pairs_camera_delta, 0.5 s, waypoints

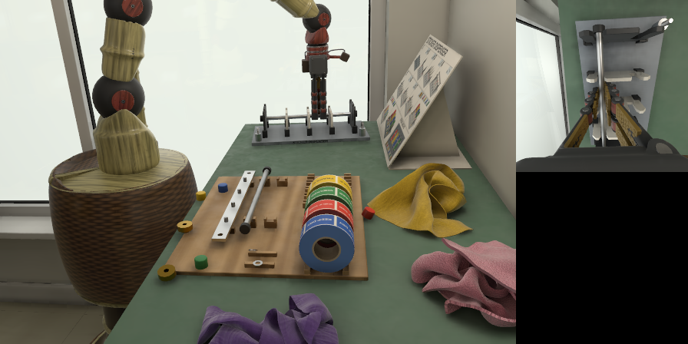R 187 -183 1511, 7 93 37, -6 37 -93, 11. Camera 450, -7 -93 -36

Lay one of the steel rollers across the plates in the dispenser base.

position x=+0 y=+1 z=+1 rotation rx=+0.0 ry=+0.1 rz=-0.3 grip=+13
